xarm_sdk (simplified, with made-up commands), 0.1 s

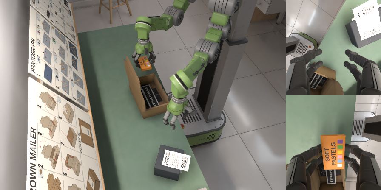R 415 61 917, 0 -1 -100, -100 -3 0, 52, tips 19 -34 146, 18 34 146, -18 34 146, -18 -34 146. L 389 511 954, 0 0 -100, 85 53 0, 59, tips 18 37 146, 18 -37 146, -18 -37 147, -18 37 147. Base. Camera 697 1133 1919, -16 -63 -76, -97 26 -1
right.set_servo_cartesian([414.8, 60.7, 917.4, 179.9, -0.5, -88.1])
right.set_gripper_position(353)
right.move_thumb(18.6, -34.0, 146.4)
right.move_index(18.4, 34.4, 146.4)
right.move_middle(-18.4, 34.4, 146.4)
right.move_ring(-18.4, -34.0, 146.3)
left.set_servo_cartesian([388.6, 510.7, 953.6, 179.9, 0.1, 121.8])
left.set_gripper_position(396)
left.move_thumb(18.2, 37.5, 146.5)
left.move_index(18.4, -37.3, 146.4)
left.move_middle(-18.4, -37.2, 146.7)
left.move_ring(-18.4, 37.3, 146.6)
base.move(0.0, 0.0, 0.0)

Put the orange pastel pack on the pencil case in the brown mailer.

right.set_servo_cartesian([414.7, 115.1, 916.0, 179.9, -0.1, -88.1])
right.set_gripper_position(253)
right.move_thumb(18.6, -19.4, 143.4)
right.move_index(18.4, 13.2, 141.5)
right.move_middle(-18.4, 13.7, 141.5)
right.move_ring(-18.4, -13.1, 141.4)
left.set_servo_cartesian([388.8, 510.9, 953.4, 179.8, 0.2, 121.8])
left.set_gripper_position(399)
left.move_thumb(18.2, 36.9, 146.5)
left.move_index(18.4, -37.6, 146.4)
left.move_middle(-18.4, -37.2, 146.8)
left.move_ring(-18.4, 37.2, 146.6)
base.move(0.1, -0.1, 0.0)
